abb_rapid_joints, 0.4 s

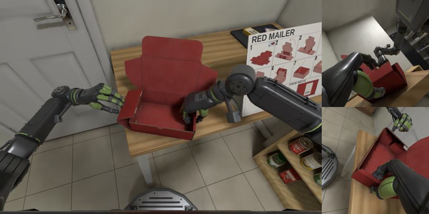R joints 49 47 -56 116 79 -72 -23, 390 -117 844, -1 -8 -100, 17 98 -8, 11, tips 15 34 124, 24 59 125, 6 61 125, -10 40 63, -21 39 59. L joints 31 37 -31 67 145 -92 -97, 426 156 875, -14 -88 -46, 9 45 -89, 59, tips 15 -10 124, 24 -84 125, 7 -84 126, -10 -40 66, -21 -39 59. Torso joints 375. Base. Head 0 54. Camera 94 0 1334, 59 0 -81, 0 -100 0
T_ROB_R: MoveAbsJ [49.4,47.4,-56.5,116.0,78.6,-72.0,-22.7], vmax, fine, tool0;
T_ROB_R: g_MoveTo 11.0;
T_ROB_R: Set_thumb [15.4,33.8,124.4];
T_ROB_R: Set_index [23.6,58.9,125.2];
T_ROB_R: Set_middle [6.3,60.5,125.3];
T_ROB_R: Set_ring [-10.0,40.2,63.1];
T_ROB_R: Set_little [-21.4,38.7,58.9];
T_ROB_L: MoveAbsJ [31.1,36.7,-31.3,66.9,144.6,-92.4,-96.8], vmax, fine, tool0;
T_ROB_L: g_MoveTo 59.2;
T_ROB_L: Set_thumb [15.2,-9.7,124.2];
T_ROB_L: Set_index [23.8,-84.1,125.2];
T_ROB_L: Set_middle [6.6,-83.6,125.5];
T_ROB_L: Set_ring [-9.9,-40.4,66.2];
T_ROB_L: Set_little [-21.0,-39.4,59.4];
Set_torso [374.7];
Set_base [0.0,0.0,0.0];
Set_head [0.0,54.1];

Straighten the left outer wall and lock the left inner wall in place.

T_ROB_R: MoveAbsJ [49.0,47.5,-56.8,115.5,78.4,-71.9,-23.1], vmax, fine, tool0;
T_ROB_R: g_MoveTo 0.0;
T_ROB_R: Set_thumb [17.5,54.7,115.6];
T_ROB_R: Set_index [22.4,52.7,121.8];
T_ROB_R: Set_middle [5.3,54.8,120.9];
T_ROB_R: Set_ring [-10.0,41.7,60.4];
T_ROB_R: Set_little [-20.5,40.0,56.3];
T_ROB_L: MoveAbsJ [31.5,36.3,-31.4,66.3,144.3,-92.7,-96.9], vmax, fine, tool0;
T_ROB_L: g_MoveTo 59.6;
T_ROB_L: Set_thumb [15.0,-10.3,124.2];
T_ROB_L: Set_index [23.7,-83.6,125.2];
T_ROB_L: Set_middle [6.6,-83.2,125.6];
T_ROB_L: Set_ring [-10.7,-41.2,66.7];
T_ROB_L: Set_little [-20.8,-39.5,59.1];
Set_base [-0.2,-0.3,0.0];
